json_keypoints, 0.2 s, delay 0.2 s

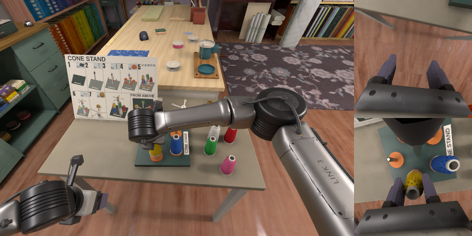R 576 -62 136, 37 -17 -91, -41 -91 0, 38. L 455 165 99, 30 -12 -95, -41 -91 -1, 66. Base. Head -20 47. Camera 235 -27 605, 64 -23 -73, -34 -94 0
{"right": {"points": [531.9, -41.6, 246.1, 588.0, -34.9, 136.3, 564.3, -88.3, 136.4]}, "left": {"points": [419.0, 179.6, 212.9, 437.4, 125.2, 99.1, 472.6, 204.0, 99.8]}, "base": [0.0, 0.0, 0.000], "head": [-0.351, 0.819]}

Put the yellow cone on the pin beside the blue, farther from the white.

{"right": {"points": [531.4, -42.0, 215.8, 587.7, -36.1, 106.3, 565.0, -87.3, 106.2]}, "left": {"points": [419.0, 179.6, 213.0, 437.5, 125.2, 99.1, 472.7, 204.0, 99.9]}, "base": [-0.1, 0.0, 0.000], "head": [-0.348, 0.820]}
